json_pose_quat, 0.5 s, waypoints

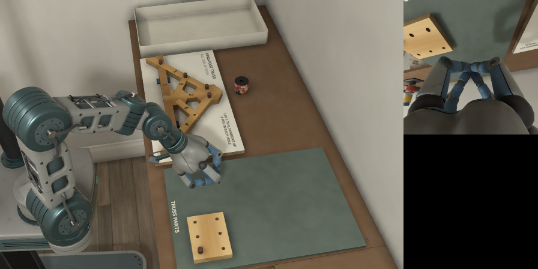R 509 24 123, 52 3 -85, 67 60 43, 8, tips 0 -14 154, 13 0 155, 0 13 154, -13 0 154. Base. Camera 472 -750 1115, 1 68 -73, 100 -3 -2
{"arm": {"position": [0.509, 0.024, 0.123], "rotation": [0.238, 0.427, 0.862, 0.133], "gripper": 0.008, "thumb": [0.000, -0.014, 0.154], "index": [0.013, 0.000, 0.155], "middle": [0.000, 0.013, 0.154], "ring": [-0.013, 0.000, 0.154]}, "base": [0.000, 0.000, 0.000]}

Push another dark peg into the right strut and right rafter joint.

{"arm": {"position": [0.484, 0.216, 0.121], "rotation": [0.155, 0.424, 0.868, 0.205], "gripper": 0.001, "thumb": [0.000, 0.000, 0.146], "index": [-0.012, 0.000, 0.138], "middle": [0.000, -0.010, 0.139], "ring": [0.011, 0.000, 0.138]}}
